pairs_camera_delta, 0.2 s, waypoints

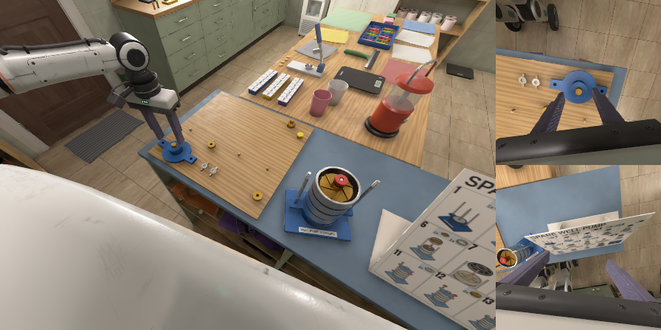R 481 59 151, 0 58 81, 62 63 -45, 128. L -251 -90 618, 0 58 81, -96 -22 16, 62. Base. Head 23 54. Camera 1358, 0 -58 -81

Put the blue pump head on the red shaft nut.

R: position x=+0 y=+0 z=+0 | L: position x=+0 y=+5 z=+9 | base forward=+0 left=+0 turn_left=+0.0 | head pan=-0.1 tilt=-0.1
